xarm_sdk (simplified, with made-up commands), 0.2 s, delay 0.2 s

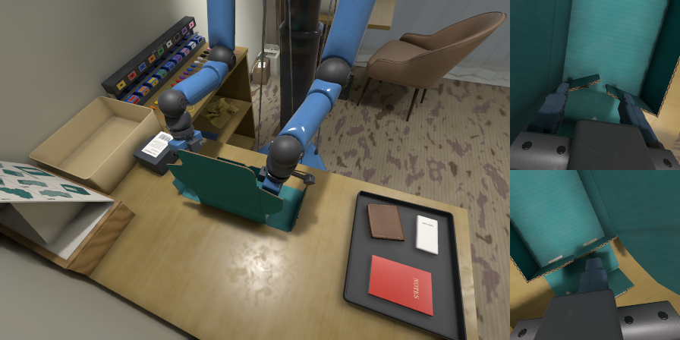R 585 -169 932, 28 18 -94, 93 -28 23, 0. L 587 84 900, 3 -21 -98, -100 2 -3, 72. Base. Camera 927 216 1543, -53 -26 -81, -34 94 -8
right.set_servo_cartesian([585.0, -168.6, 931.8, 166.3, -14.4, 76.9])
right.set_gripper_position(0)
left.set_servo_cartesian([587.2, 83.5, 900.5, -178.1, -11.9, -91.3])
left.set_gripper_position(647)
base.move(0.0, 0.0, 0.0)

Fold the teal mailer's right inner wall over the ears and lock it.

right.set_servo_cartesian([576.6, -213.7, 931.6, 174.1, -18.3, 42.7])
left.set_servo_cartesian([585.7, 82.9, 889.3, -179.2, -11.8, -91.4])
left.set_gripper_position(648)
base.move(0.0, 0.1, 0.0)
